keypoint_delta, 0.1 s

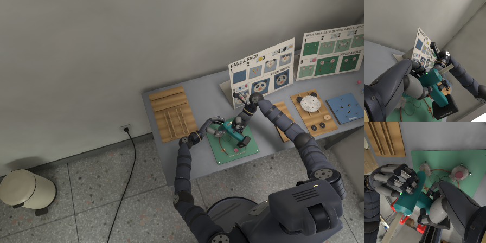R 247 1320 496, -45 7 -89, -18 97 17, 23, tips 17 20 108, 17 71 108, 6 46 62, -10 43 56, -22 42 51. L 205 1298 529, 99 12 -7, -8 15 -99, 35, tips 15 -24 124, 20 -74 125, 3 -75 125, -13 -75 122, -28 -71 109. Base. Camera 1440, -1 92 40, 100 1 0

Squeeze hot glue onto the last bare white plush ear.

R505502499501495500500503501t500497500i500502500m500500500r500500500l501500500 L505499498501497514499501484t505459482i500525493m501508498r500506499l501502500 B500500500
